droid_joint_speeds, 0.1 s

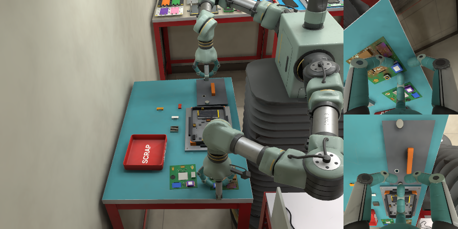R joints 108 34 -102 124 -108 96 88, 390 -121 95, 0 0 -100, -87 49 0, 17, tips 0 -16 133, 14 9 133, -14 9 132. L joints 76 79 -82 121 -128 104 100, 368 409 4, 0 0 -100, -3 100 0, 33, tips 0 25 133, 21 -13 133, -21 -12 133. Torso joints 255. Base. Camera 403 1055 825, 10 -78 -62, -99 -6 -9

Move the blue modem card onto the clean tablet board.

[0.00, 0.00, 0.00, 0.00, 0.00, 0.00, 0.00, 0.88, 0.000, 0.000, 0.000, 0.000, 0.000, 0.000, 0.000, 0.000, 0.000, 0.00, 0.00, 0.00, 0.00, 0.00, 0.00, 0.00, 0.83, 0.000, -0.020, 0.000, -0.018, 0.015, 0.001, 0.019, 0.014, 0.001, 0.000, 0.000, 0.000, 0.00]
